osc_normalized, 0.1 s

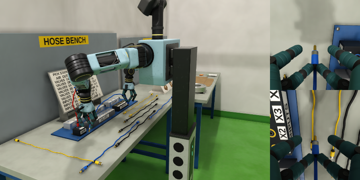R 374 -253 96, 0 10 -99, -100 -2 0, 41, tips 19 -29 131, 19 29 131, -19 10 131, -19 -9 131. L 365 244 99, 0 -6 -100, 100 1 0, 40, tips 19 28 131, 19 -28 131, -19 -10 131, -19 10 131. Base. Camera -351 1112 574, 43 -87 -25, -90 -43 -2

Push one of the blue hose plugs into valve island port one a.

[0.000, 0.000, 0.000, 0.000, 0.000, 0.000, 0.26, 0.000, 0.000, 0.000, 0.000, 0.000, 0.000, 0.000, 0.000, 0.000, 0.000, 0.000, 0.000, 0.001, 0.002, -0.001, 0.000, 0.000, 0.000, 0.28, 0.000, 0.000, 0.000, 0.000, 0.000, 0.000, 0.000, 0.000, 0.000, 0.000, 0.000, 0.000, 0.008, -0.067, 0.000]
